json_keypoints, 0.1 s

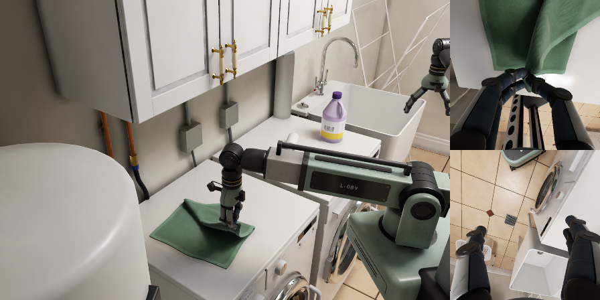R 573 -184 286, 0 0 -100, 37 93 0, 126, tips 0 -75 146, 12 74 147, -12 74 147. L 244 625 107, 0 0 -100, 78 -62 0, 0, tips 0 9 146, 12 -4 147, -12 -5 147. Camera -710 767 931, 86 -11 -50, -13 -99 -1
{"right": {"points": [573.0, -183.9, 406.1, 546.0, -251.4, 285.9, 600.1, -115.6, 286.4], "thumb": [0.0, -74.9, 145.6], "index": [11.5, 73.6, 146.7], "middle": [-11.5, 73.6, 146.7]}, "left": {"points": [244.7, 625.2, 227.0, 252.3, 618.5, 107.0, 236.7, 630.9, 106.9], "thumb": [0.0, 9.0, 146.0], "index": [11.5, -4.4, 146.8], "middle": [-11.5, -5.2, 146.6]}}

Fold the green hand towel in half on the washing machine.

{"right": {"points": [573.0, -183.9, 406.0, 546.0, -251.4, 285.8, 600.1, -115.7, 286.3]}, "left": {"points": [220.7, 644.1, 196.0, 228.3, 637.3, 76.0, 212.6, 649.7, 75.9], "thumb": [0.0, -23.1, 125.3], "index": [11.5, 19.4, 133.0], "middle": [-11.5, 18.7, 132.7]}}
